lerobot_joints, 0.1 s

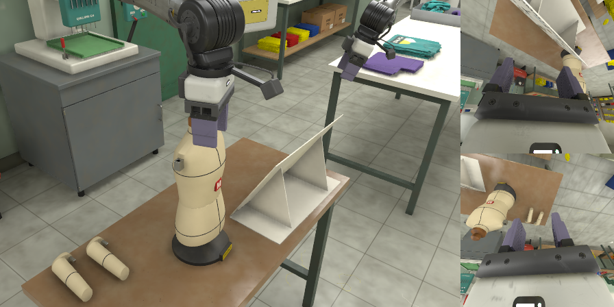R joints 111 43 -124 57 113 -83 147, 646 -451 552, 0 0 -100, 66 -75 0, 48. L joints 94 60 -107 129 101 -68 -67, 356 211 439, -21 -27 -94, 76 -65 2, 78. Torso joints 528. Base. Camera 1152 -762 877, -70 49 -53, 56 83 3
{"right_j1.pos": 110.8, "right_j2.pos": 42.6, "right_j3.pos": -123.8, "right_j4.pos": 56.7, "right_j5.pos": 113.5, "right_j6.pos": -82.8, "right_j7.pos": 146.8, "right_grip.pos": 51, "left_j1.pos": 94.3, "left_j2.pos": 60.4, "left_j3.pos": -107.2, "left_j4.pos": 129.4, "left_j5.pos": 101.1, "left_j6.pos": -68.4, "left_j7.pos": -66.9, "left_grip.pos": 83, "t1.pos": 527.6, "forward.pos": 0.0, "left.pos": 0.0, "turn_left.pos": 0.0}

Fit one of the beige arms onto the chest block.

{"right_j1.pos": 110.7, "right_j2.pos": 43.5, "right_j3.pos": -123.8, "right_j4.pos": 58.0, "right_j5.pos": 113.0, "right_j6.pos": -82.3, "right_j7.pos": 145.9, "right_grip.pos": 51, "left_j1.pos": 94.3, "left_j2.pos": 60.4, "left_j3.pos": -107.2, "left_j4.pos": 129.5, "left_j5.pos": 101.1, "left_j6.pos": -68.4, "left_j7.pos": -66.9, "left_grip.pos": 83, "t1.pos": 527.5, "forward.pos": 0.1, "left.pos": -0.1, "turn_left.pos": 0.0}
